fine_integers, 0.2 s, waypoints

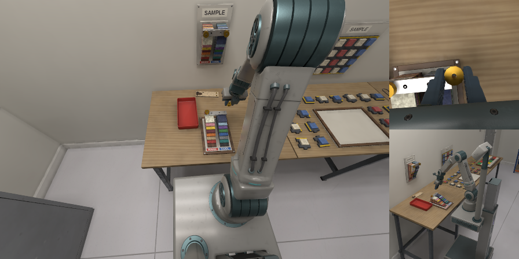R 524 -89 136, 32 -2 -95, -5 -100 0, 25. Base. Head -5 56. Camera -6 144 695, 56 -5 -83, -9 -100 0
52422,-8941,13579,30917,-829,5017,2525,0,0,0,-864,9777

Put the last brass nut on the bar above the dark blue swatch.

50947,-7022,12726,30977,-532,4938,4,3,0,-2,-864,9777
